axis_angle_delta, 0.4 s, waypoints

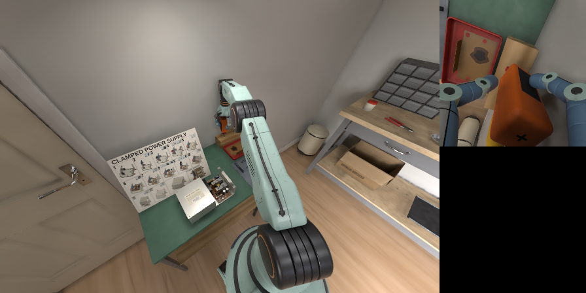R 633 -286 175, 0 0 -100, 99 -17 0, 48, tips 0 -30 147, 28 16 147, -29 16 146. Base. Camera 34 165 769, 56 -39 -73, -57 -82 0

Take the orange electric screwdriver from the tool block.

position: 0.0 0.1 -3.4; rotation: 0.45 0.87 -0.18 0.7; gripper: 4.0; thumb: 0.0 0.8 0.0; index: -0.3 -0.1 0.0; middle: -0.1 0.2 0.0
base: 0.0 0.0 0.0
